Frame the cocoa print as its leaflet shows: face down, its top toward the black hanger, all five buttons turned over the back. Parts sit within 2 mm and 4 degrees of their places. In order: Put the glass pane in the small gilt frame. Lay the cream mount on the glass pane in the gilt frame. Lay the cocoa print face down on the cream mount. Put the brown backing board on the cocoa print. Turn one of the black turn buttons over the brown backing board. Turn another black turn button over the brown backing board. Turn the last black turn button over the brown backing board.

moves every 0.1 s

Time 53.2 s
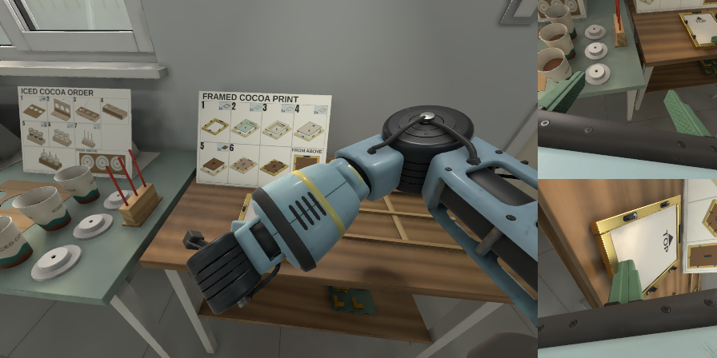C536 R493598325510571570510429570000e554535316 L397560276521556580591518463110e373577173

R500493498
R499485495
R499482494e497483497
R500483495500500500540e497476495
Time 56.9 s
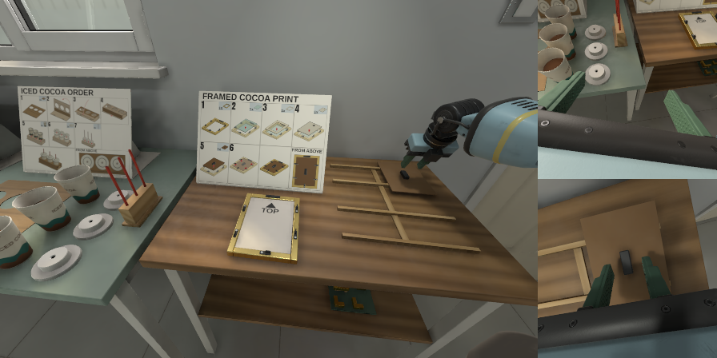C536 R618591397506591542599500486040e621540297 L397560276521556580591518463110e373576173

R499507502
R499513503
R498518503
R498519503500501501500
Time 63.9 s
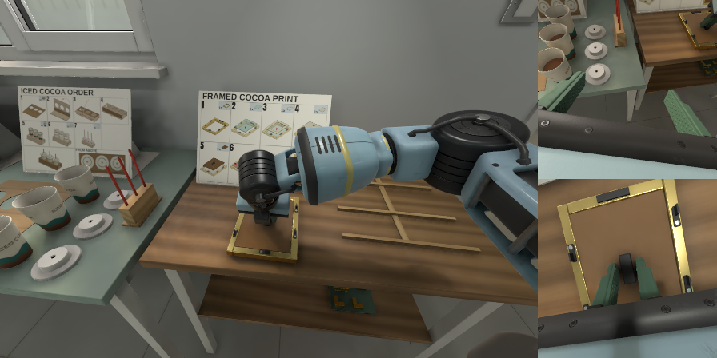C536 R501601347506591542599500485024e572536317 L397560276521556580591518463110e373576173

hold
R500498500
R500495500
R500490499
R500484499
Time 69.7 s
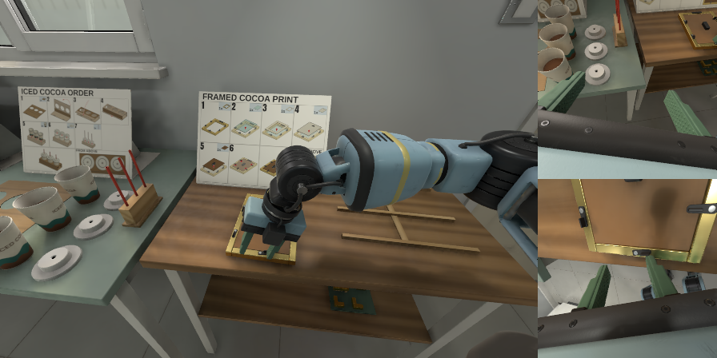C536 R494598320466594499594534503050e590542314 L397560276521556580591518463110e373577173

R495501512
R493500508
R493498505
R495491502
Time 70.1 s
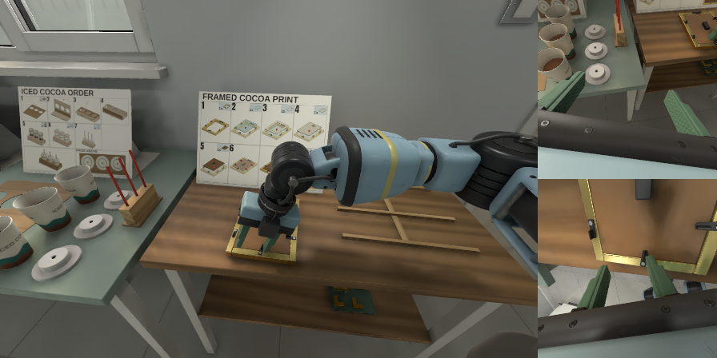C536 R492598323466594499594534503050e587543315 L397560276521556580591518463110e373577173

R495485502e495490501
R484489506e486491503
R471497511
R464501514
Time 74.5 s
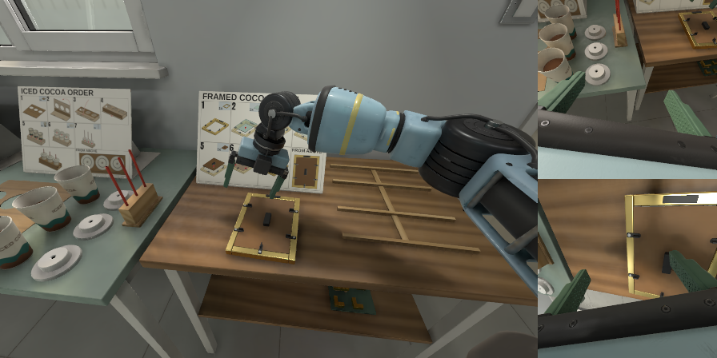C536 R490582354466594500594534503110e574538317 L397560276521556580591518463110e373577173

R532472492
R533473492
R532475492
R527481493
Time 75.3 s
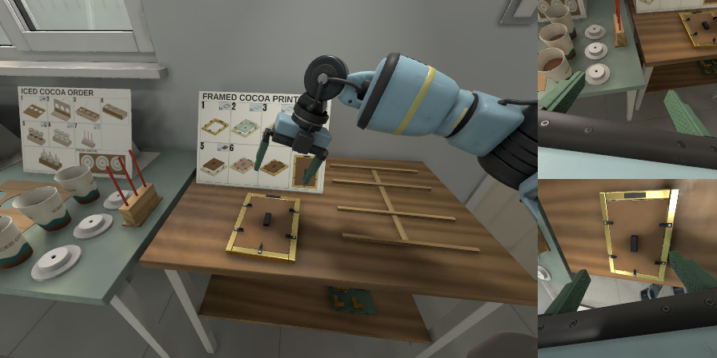C536 R508568350466594499594534503110e592533313 L397560276521556580591518463110e373577173

hold
hold
hold
hold
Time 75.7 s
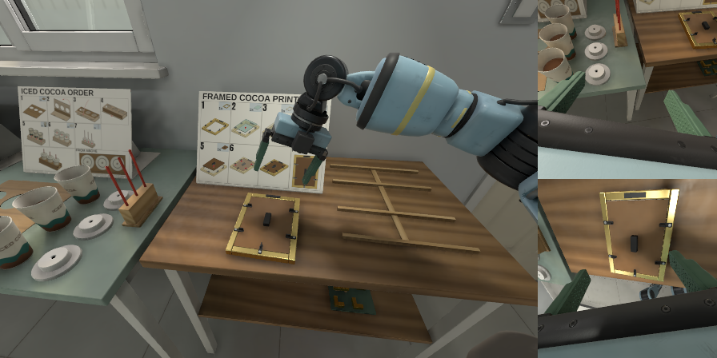C536 R508568350466594499594534503110e592533313 L397560276521556580591518463110e373577173

hold
hold
hold
hold
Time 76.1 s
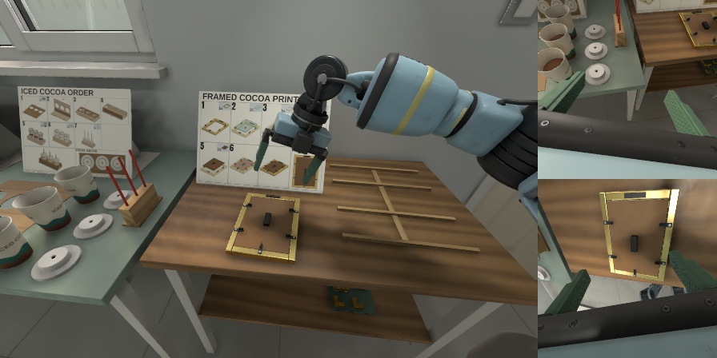C536 R508568350466594499594534503110e592533313 L397560276521556580591518463110e373577173

done
